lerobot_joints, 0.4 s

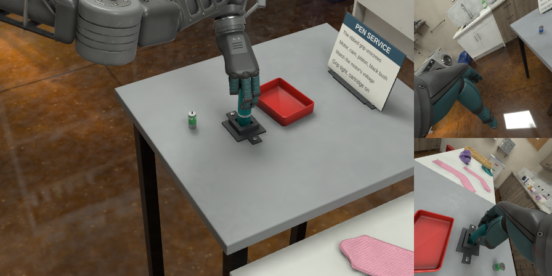R joints 72 74 -88 91 58 -105 137, 442 -588 79, -2 -4 -100, -49 -87 5, 19, tips 14 31 124, 24 65 126, 6 65 125, -10 43 56. L joints 19 -8 -55 119 -21 -114 44, 382 -77 137, 0 0 -100, -100 0 0, 96, tips 15 12 123, 21 -106 124, 4 -106 125, -13 -107 122. Torso joints 401. Camera -370 -1308 916, 53 54 -66, 71 -70 -1
{"right_j1.pos": 72.3, "right_j2.pos": 74.5, "right_j3.pos": -87.6, "right_j4.pos": 91.1, "right_j5.pos": 58.0, "right_j6.pos": -104.8, "right_j7.pos": 136.7, "right_grip.pos": 20, "right_thumb_x.pos": 14.4, "right_thumb_y.pos": 30.8, "right_thumb_z.pos": 123.8, "right_index_x.pos": 24.0, "right_index_y.pos": 65.2, "right_index_z.pos": 125.5, "right_middle_x.pos": 5.9, "right_middle_y.pos": 64.8, "right_middle_z.pos": 125.4, "right_ring_x.pos": -9.8, "right_ring_y.pos": 43.3, "right_ring_z.pos": 55.6, "left_j1.pos": 18.8, "left_j2.pos": -8.4, "left_j3.pos": -54.6, "left_j4.pos": 119.3, "left_j5.pos": -21.4, "left_j6.pos": -113.7, "left_j7.pos": 43.6, "left_grip.pos": 100, "left_thumb_x.pos": 15.0, "left_thumb_y.pos": 12.0, "left_thumb_z.pos": 123.1, "left_index_x.pos": 21.1, "left_index_y.pos": -105.6, "left_index_z.pos": 124.2, "left_middle_x.pos": 4.0, "left_middle_y.pos": -106.2, "left_middle_z.pos": 125.3, "left_ring_x.pos": -12.6, "left_ring_y.pos": -106.9, "left_ring_z.pos": 121.5, "t1.pos": 401.0}

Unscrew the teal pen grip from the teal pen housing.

{"right_j1.pos": 69.2, "right_j2.pos": 88.9, "right_j3.pos": -88.6, "right_j4.pos": 108.6, "right_j5.pos": 43.4, "right_j6.pos": -79.4, "right_j7.pos": 105.9, "right_grip.pos": 5, "right_thumb_x.pos": 13.7, "right_thumb_y.pos": 41.2, "right_thumb_z.pos": 120.6, "right_index_x.pos": 22.4, "right_index_y.pos": 59.0, "right_index_z.pos": 123.9, "right_middle_x.pos": 6.2, "right_middle_y.pos": 56.6, "right_middle_z.pos": 122.2, "right_ring_x.pos": -9.8, "right_ring_y.pos": 43.6, "right_ring_z.pos": 55.4, "left_j1.pos": 18.9, "left_j2.pos": -8.4, "left_j3.pos": -54.6, "left_j4.pos": 119.3, "left_j5.pos": -21.4, "left_j6.pos": -113.7, "left_j7.pos": 43.6, "left_grip.pos": 100, "left_thumb_x.pos": 15.0, "left_thumb_y.pos": 12.0, "left_thumb_z.pos": 123.1, "left_index_x.pos": 21.1, "left_index_y.pos": -105.6, "left_index_z.pos": 124.2, "left_middle_x.pos": 4.0, "left_middle_y.pos": -106.2, "left_middle_z.pos": 125.3, "left_ring_x.pos": -12.6, "left_ring_y.pos": -106.9, "left_ring_z.pos": 121.5, "t1.pos": 400.9}
